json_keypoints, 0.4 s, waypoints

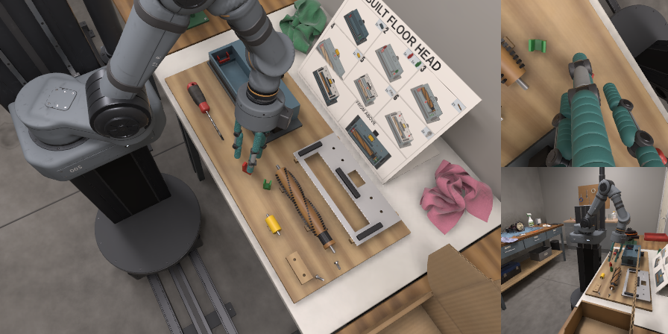R 269 334 76, 13 -23 -97, 11 -96 24, 45. Base. Camera 652 127 894, -39 22 -89, 49 87 0
{"arm": {"points": [253.5, 360.7, 191.5, 265.4, 364.8, 67.8, 272.4, 302.5, 83.3]}, "base": [0.0, 0.0, 0.000]}

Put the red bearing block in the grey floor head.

{"arm": {"points": [270.3, 332.6, 200.6, 284.8, 353.5, 79.0, 265.8, 291.9, 83.3]}, "base": [-0.1, 0.0, 0.000]}
